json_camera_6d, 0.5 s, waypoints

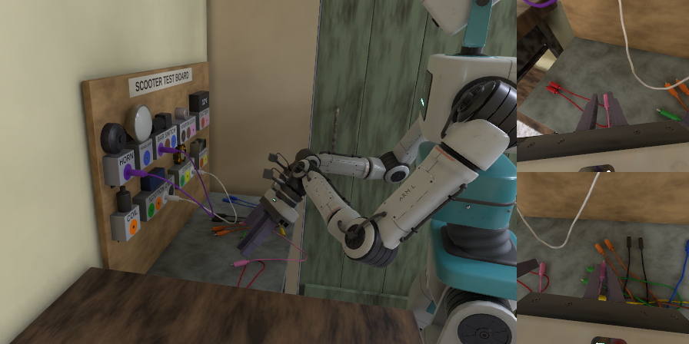R -28 151 1199, -68 72 14, 8 -13 99, 12. L -37 203 1016, -64 77 5, -32 -32 89, 23. Base. Camera 1320, 3 -94 -33
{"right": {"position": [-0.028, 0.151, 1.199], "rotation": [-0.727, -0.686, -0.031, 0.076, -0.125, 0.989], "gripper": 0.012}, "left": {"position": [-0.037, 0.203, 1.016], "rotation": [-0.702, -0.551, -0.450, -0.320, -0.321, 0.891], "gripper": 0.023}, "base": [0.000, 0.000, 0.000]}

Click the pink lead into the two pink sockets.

{"right": {"position": [-0.028, 0.151, 1.199], "rotation": [-0.733, -0.680, -0.027, 0.077, -0.122, 0.990], "gripper": 0.000}, "left": {"position": [-0.037, 0.212, 1.030], "rotation": [-0.705, -0.547, -0.451, -0.323, -0.319, 0.891], "gripper": 0.023}, "base": [0.000, 0.000, 0.000]}
